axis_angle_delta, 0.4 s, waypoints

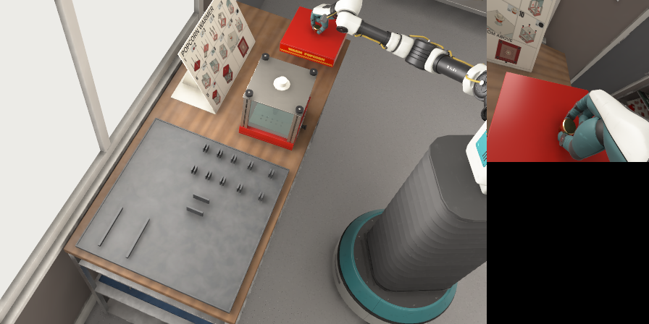R 454 -704 158, 0 0 -100, 55 -83 0, 4, tips 16 34 123, 16 61 125, 7 45 63, -10 43 56, -22 42 51. Base. Camera 940 754 1583, -10 -51 -86, -100 5 8

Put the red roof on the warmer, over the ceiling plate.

position: 3.4 6.3 9.7; rotation: -0.20 0.12 0.97 0.5; gripper: 0.0; thumb: 0.3 2.6 -1.0; index: 0.4 -2.7 -1.3; middle: 0.0 0.0 0.0; ring: 0.0 0.0 0.0; little: 0.1 -0.1 0.0
base: 0.0 0.0 0.0
